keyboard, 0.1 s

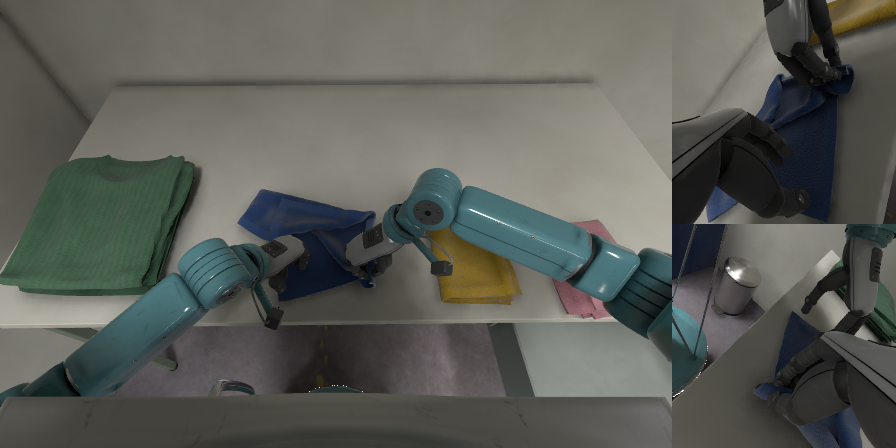R 69 559 250, 18 98 -1, -98 18 0, 0, tips 18 41 123, 22 57 126, 4 55 125. L -87 561 244, 0 100 0, -51 0 -86, 42, tips 15 -18 125, 21 -75 126, 4 -75 125. Base. Head 0 57. Camera 1406, 0 84 54, 100 0 0

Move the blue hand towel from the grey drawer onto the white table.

L> f5
